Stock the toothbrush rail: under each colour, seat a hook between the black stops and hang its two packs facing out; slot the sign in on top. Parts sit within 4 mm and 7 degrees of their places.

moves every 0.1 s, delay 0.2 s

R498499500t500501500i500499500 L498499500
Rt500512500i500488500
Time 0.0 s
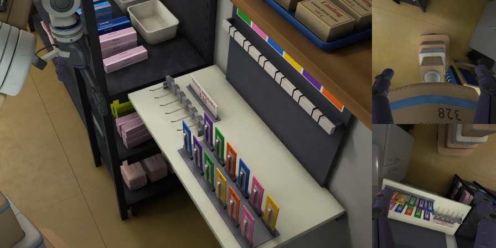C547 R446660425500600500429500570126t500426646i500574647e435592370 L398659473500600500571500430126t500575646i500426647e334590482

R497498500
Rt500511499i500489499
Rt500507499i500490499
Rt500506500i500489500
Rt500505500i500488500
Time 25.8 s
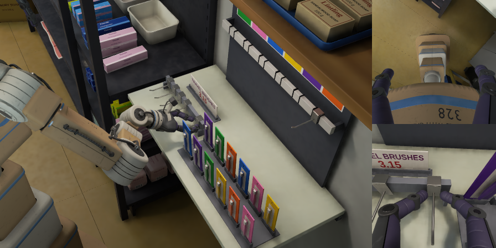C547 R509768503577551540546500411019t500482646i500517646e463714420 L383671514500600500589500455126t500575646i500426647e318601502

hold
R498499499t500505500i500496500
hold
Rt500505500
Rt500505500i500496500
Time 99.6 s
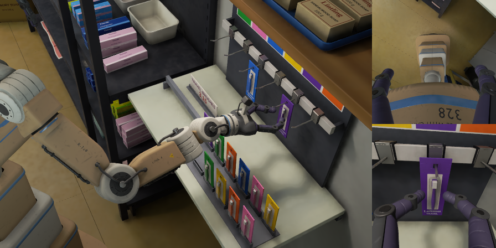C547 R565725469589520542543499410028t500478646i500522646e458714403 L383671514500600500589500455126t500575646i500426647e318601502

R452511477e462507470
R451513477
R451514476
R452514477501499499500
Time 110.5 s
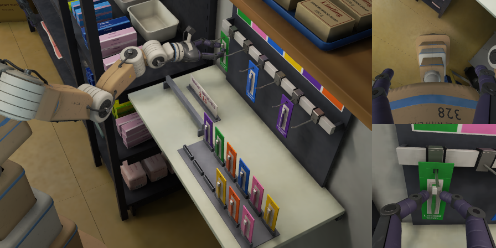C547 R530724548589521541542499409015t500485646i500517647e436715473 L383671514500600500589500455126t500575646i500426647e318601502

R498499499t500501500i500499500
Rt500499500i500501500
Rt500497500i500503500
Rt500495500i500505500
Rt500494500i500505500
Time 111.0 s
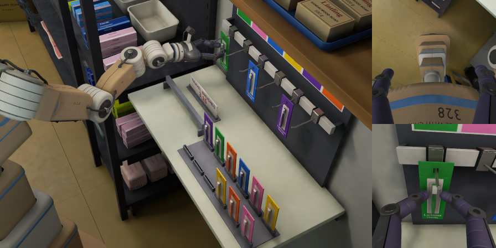C547 R530724548589521541542499409018t500483646i500518647e436715473 L383671514500600500589500455126t500575646i500426647e318601502

Rt500496500i500503500
hold
hold
hold
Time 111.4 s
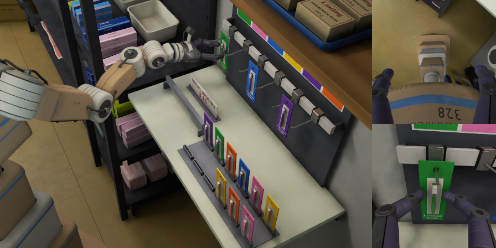C547 R530724548589521541542499409028t500478646i500522647e436715472 L383671514500600500589500455126t500575646i500426647e318601502

R493498496
R486499492
R476500485e489518484
R469501476
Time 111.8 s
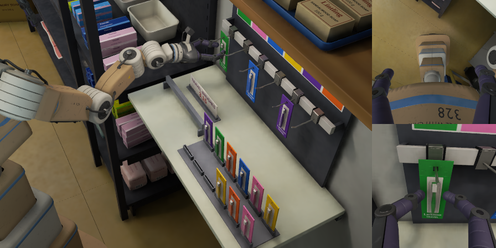C547 R529724547589521541543499409028t500478646i500522647e436716472 L383671514500600500589500455126t500575646i500426647e318601502

R473502464
R482504453
R491506447501500499500
R496506445
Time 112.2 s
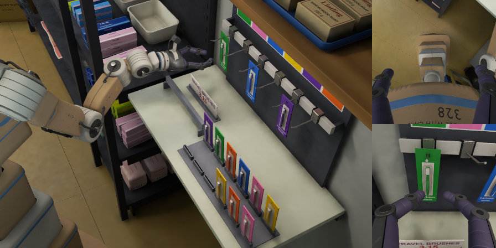C547 R518726536588521542543499410028t500478646i500522647e429726462 L383671514500600500589500455126t500575646i500426647e318601502

R497506445500499499500
R497506445e497511446
R497506445e497507444
R497506446501500499500e496503445
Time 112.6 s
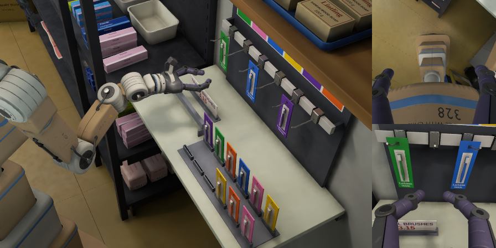C547 R516729513588520543544499410028t500478646i500522647e425735443 L383671514500600500589500455126t500575646i500426647e319601502

R498506447e495499445
R498506446
R497505447500500499500
R497506447
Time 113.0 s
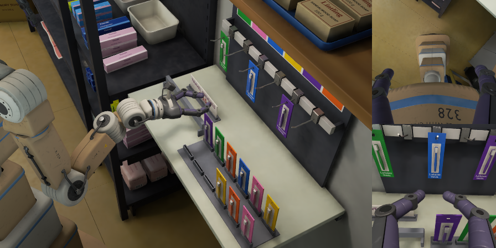C547 R515732490588519543544500410028t500478646i500522647e423736418 L383671514500600500589500455126t500575646i500426647e318601502

R497506447
R497506447500499499500
R497506446
R498506447e491470456
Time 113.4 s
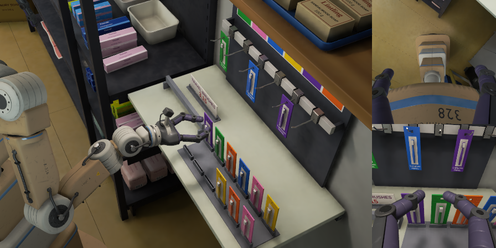C547 R514735468588519544545499411028t500478646i500522647e419730395 L383671514500600500589500455126t500575646i500426647e319601502

R497506445501500500500e489468460
R497507446e487469467
R498509448500500499500e487474476
R500514451500500499500
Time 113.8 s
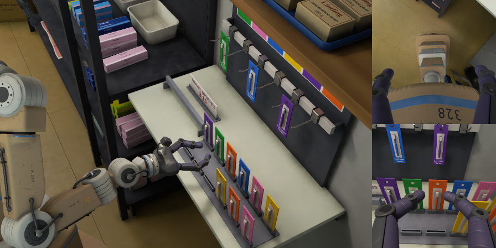C547 R513738446587518545546500411028t500478646i500522647e414717376 L383671514500600500589500455126t500575646i500426647e319601502

R503522463
R506529478
R506526491
R504517498
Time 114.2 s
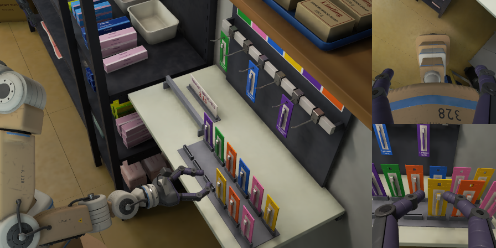C547 R514746428587518545546500411028t500478646i500522647e410709369 L383671514500600500589500455126t500575646i500426647e319601502

R501508501
hold
hold
hold
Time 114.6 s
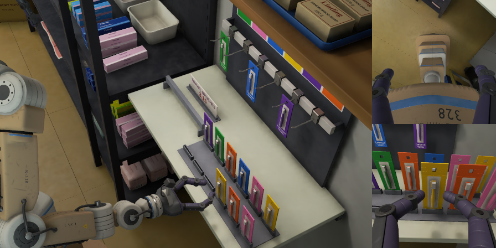C547 R516753427587518545546500411028t500478646i500522647e411713372 L383671514500600500589500455126t500575646i500426647e319601502

R503500502
R508503504
R511504506500499500500
R512503506
R510501506
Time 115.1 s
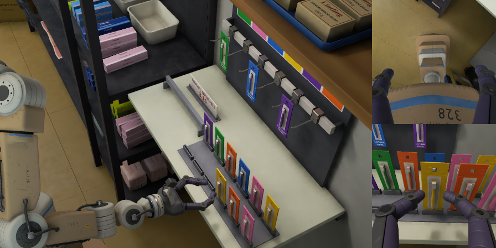C547 R518754428587518545546500411028t500478646i500522647e413714373 L383671514500600500589500455126t500575646i500426647e319601502

R508499504
R504498503
hold
hold
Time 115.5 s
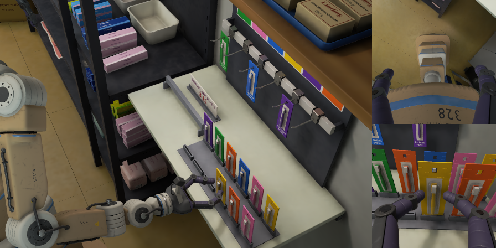C547 R523756430587518546547500412028t500478646i500522647e417716375 L383671514500600500589500455126t500575646i500426647e319601502

Rt500505500i500495500
hold
Rt500505500i500495500
Rt500505500i500495500
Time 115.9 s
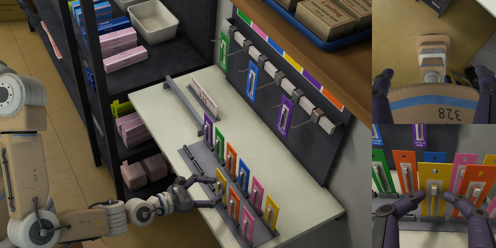C547 R523756431587518546547500412024t500480646i500520647e418716375 L383671514500600500589500455126t500575646i500426647e319601502

Rt500505500i500495500
Rt500501500i500499500
Rt500503498i500494497
Ri500494497
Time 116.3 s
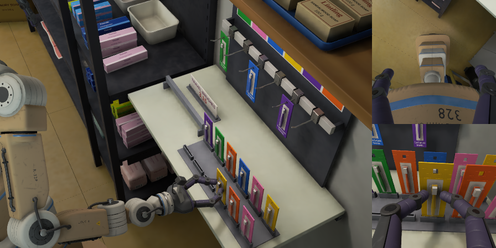C547 R523756431587518546547500412016t500484647i500517647e418716375 L383671514500600500589500455126t500575646i500426647e319601502

Rt500505498i500493498
hold
Ri500494499
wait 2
R498492499
R499484499
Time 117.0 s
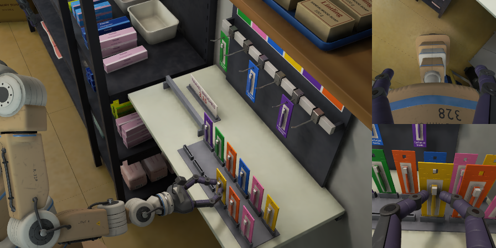C547 R523756431587518546547500412015t500484646i500516647e418716375 L383671514500600500589500455126t500575646i500426647e319601502

R500474500e503488490
R502466502e505485488
R505457504e508482486
R507450505e507485489
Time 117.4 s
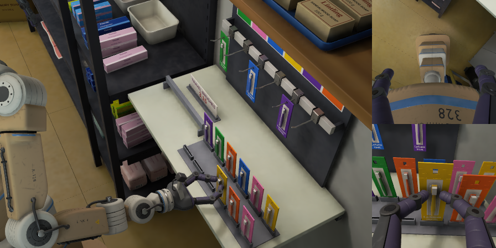C547 R523750430587518546546500411015t500484646i500516647e418714373 L383671514500600500589500455126t500575646i500426647e319601502

R508444506e504492494
R508444507e504501501
R509448516e514504506
R510456527
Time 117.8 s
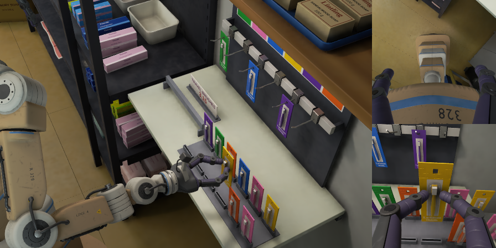C547 R527731433587518546547500412015t500484646i500516647e420708368 L383671514500600500589500455126t500575646i500426647e319601502

R511472539500501500500
R510487548
R509496553500501500500
R508499554e533517538
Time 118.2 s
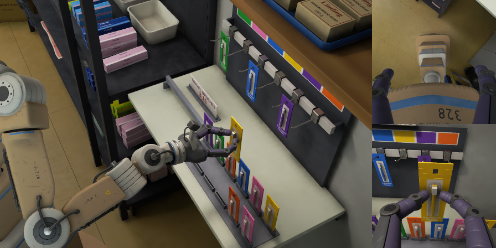C547 R531714443587518545546500411015t500484646i500516647e429709372 L383671514500600500589500455126t500575646i500426647e319601502

R508504552500501500500e530515540
R508509548
R509515540
R509520531
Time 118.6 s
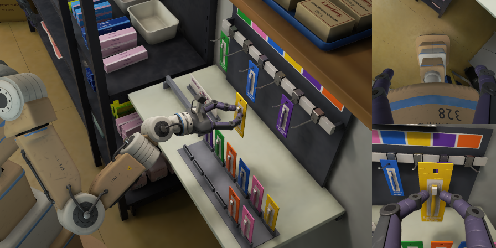C547 R536714466588519544545500411015t500484646i500516647e443717388 L383671514500600500589500455126t500575646i500426647e318601502

R507519519
R504513511499500501500
R500506504
R499501501500500500500
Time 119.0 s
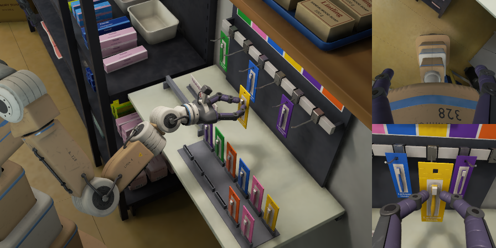C547 R541722479588518544544500410015t500484646i500516647e447722401 L383671514500600500589500455126t500575646i500426647e318601502

hold
hold
R501495501500501500500
R504493503499502500500
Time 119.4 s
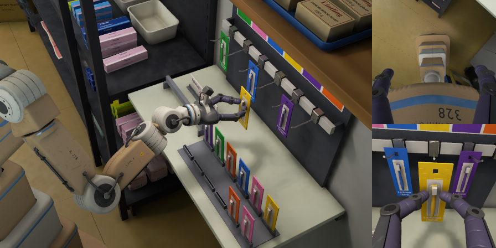C547 R541724481588519543544499410015t500484646i500516647e447723403 L383671514500600500589500455126t500575646i500426647e318601502

R506493505
R508493506500501500500
R508495505t500504499i500493497
R507497504
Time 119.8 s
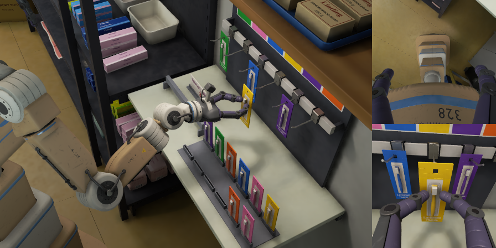C547 R543723482589520542543499410015t500484646i500516647e449723406 L383671514500600500589500455126t500575646i500426647e318601502

R506498504e508496505
R505497504
R506499503
R506500503
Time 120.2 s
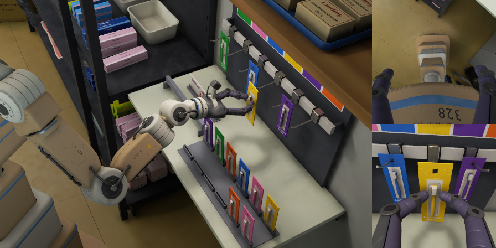C547 R547722484589520541542499409015t500484646i500515647e452722408 L383671514500600500589500455126t500575646i500426647e318601502

R506501503
R505501503
R508500505
R512498507
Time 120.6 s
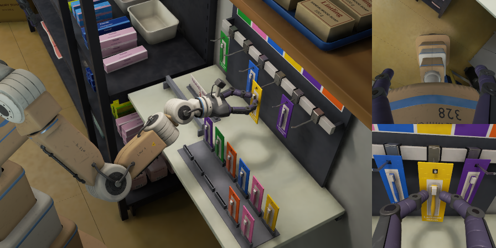C547 R550723486589520541542499409015t500484646i500515646e454721411 L383671514500600500589500455126t500575646i500426647e318601502

R515498508
R515497508
R512498507
R508499505
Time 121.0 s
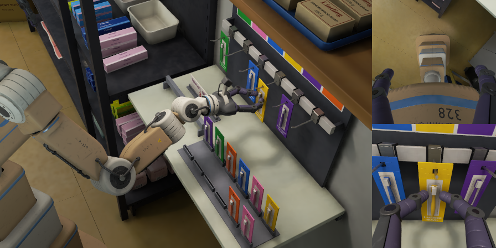C547 R555723488589520541542499409015t500484646i500515646e456720415 L383671514500600500589500455126t500575646i500426647e318601502

hold
R500498500
hold
hold
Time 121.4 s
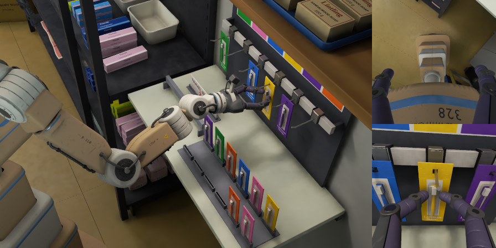C547 R560724491589520541542499409015t500484646i500515646e459719419 L383671514500600500589500455126t500575646i500426647e318601502

R498499499
Rt500504499i500496499
R498499499t500501500i500498500
Rt500499500i500501500
Rt500497500i500503500
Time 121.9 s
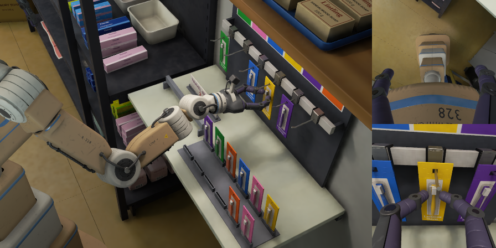C547 R560724491589520541542499409015t500484646i500515647e459719420 L383671514500600500589500455126t500575646i500426647e318601502

Rt500495500i500505500
Rt500494499i500506499
Rt500496500i500504500
hold
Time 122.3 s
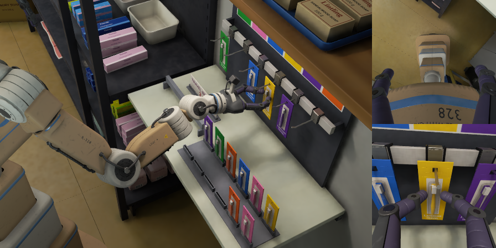C547 R560724491589520541542499409021t500481647i500518647e459719420 L383671514500600500589500455126t500575646i500426647e318601502

hold
hold
hold
R493498497
R487499493
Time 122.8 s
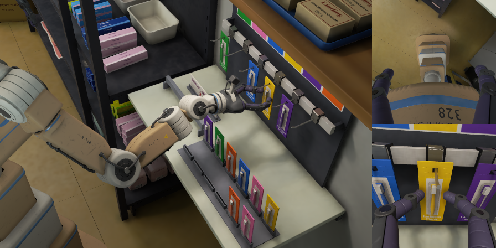C547 R560724491589520541542499409029t500477647i500522647e458719420 L383671514500600500589500455126t500575646i500426647e318601502

R476500486e489505479
R468501479e484506470
R467503468e479505462
R471506459e476503458
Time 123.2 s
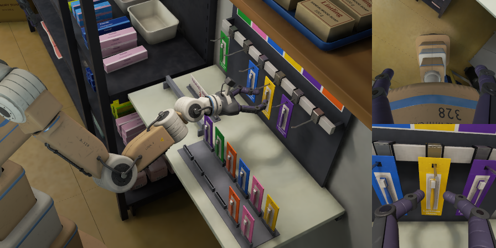C547 R555725488589520541542499409029t500477647i500522647e456720415 L383671514500600500589500455126t500575646i500426647e318601502

R476508453501499500500e474498455
R480509451e474494457
R482509451500499499500e473491460
R481510450e471489462
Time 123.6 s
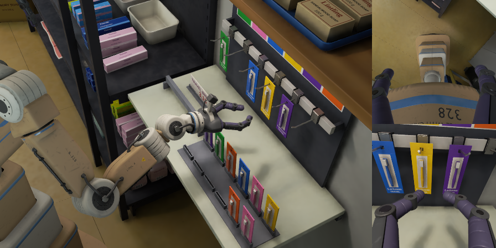C547 R543727472588520542543499410029t500477647i500522647e446721397 L383671514500600500589500455126t500575646i500426647e318601502

R482509450e471487465
R482510450501500499500e470485468
R482510450501499499500
R482509449
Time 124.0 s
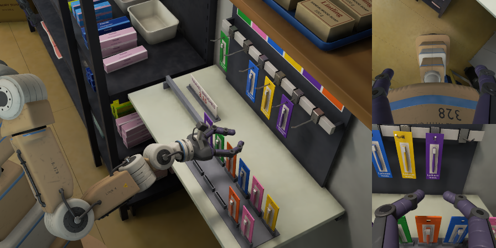C547 R536732452588519543544499410029t500477647i500522647e434717381 L383671514500600500589500455126t500575646i500426647e318601502

R482509450
R482510450500499499500e469489485
R483513453e471495492
R485517454e475501498
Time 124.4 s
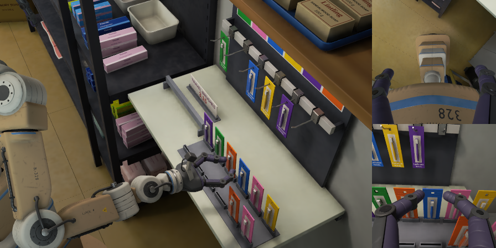C547 R528737431588519544545500411029t500477647i500522647e421710370 L383671514500600500589500455126t500575646i500426647e319601502

R492525466501500499500e486510506
R498531480e499514511
R502526493e506512511
R503516500e507508508
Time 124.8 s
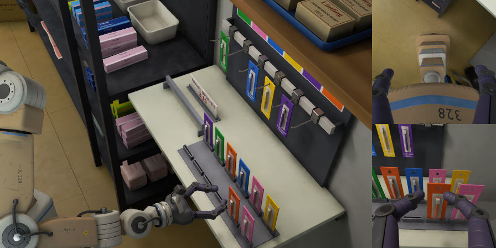C547 R523745413587517545546499411029t500477647i500522647e411710369 L382671514500600500589500455126t500575646i500426647e319601502

R502506502e505505504
R500501501
hold
hold
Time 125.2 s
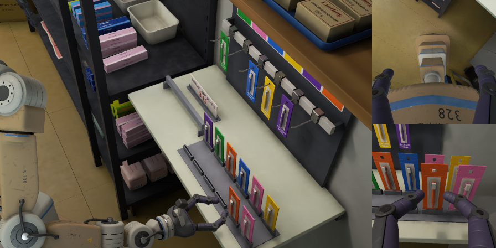C547 R524753412588517545546500411029t500477647i500522647e412714372 L383671514500600500589500455126t500575646i500426647e319601502

R503501502500500501500
R507504504
R511505506
R512503507
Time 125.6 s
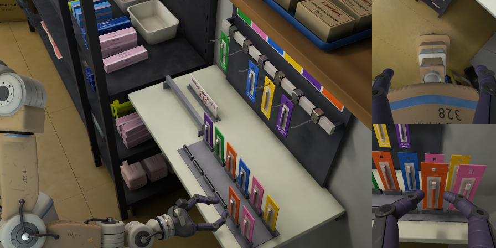C547 R525753412587517545546500411029t500477647i500522647e413714372 L383671514500600500589500455126t500575646i500426647e319601502

R510501506
R507499504
R504498503
hold
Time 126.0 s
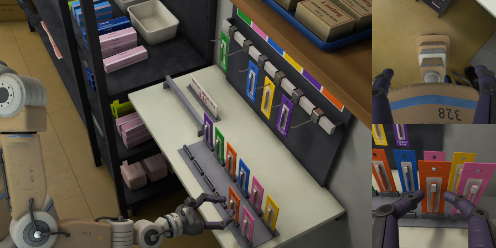C547 R530756415587518545546500411029t500477647i500522647e418716375 L383671514500600500589500455126t500575646i500426647e319601502

hold
Rt500506500i500494500
hold
Rt500506500
